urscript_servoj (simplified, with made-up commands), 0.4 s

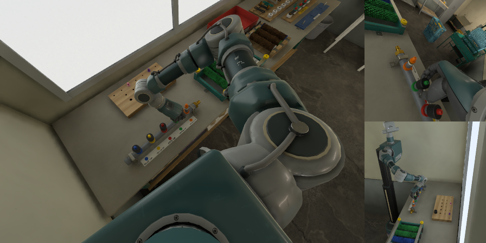R joints 75 36 -115 98 86 -94 -159, 385 -186 110, -1 1 -100, -71 -71 0, 30, tips 15 24 124, 24 68 126, 6 69 125, -10 40 66, -21 39 59. Torso joints 906. Base. Head -34 66. Camera 103 -38 754, 33 -23 -91, -57 -82 0
servoj([1.3127, 0.6219, -2.0043, 1.7029, 1.5048, -1.6356, -2.7765])
rq_move(176)
set_thumb([0.015, 0.024, 0.124])
set_index([0.024, 0.068, 0.126])
set_middle([0.006, 0.069, 0.125])
set_ring([-0.010, 0.040, 0.066])
set_little([-0.021, 0.039, 0.059])
set_torso([0.906])
set_base([0.000, 0.000, 0.0000])
set_head([-0.6018, 1.1509])

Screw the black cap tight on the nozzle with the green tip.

servoj([1.3127, 0.6207, -2.0036, 1.7016, 1.5050, -1.6352, -2.7767])
rq_move(191)
set_thumb([0.015, 0.028, 0.124])
set_index([0.024, 0.065, 0.125])
set_middle([0.006, 0.067, 0.125])
set_base([0.000, 0.000, 0.0002])
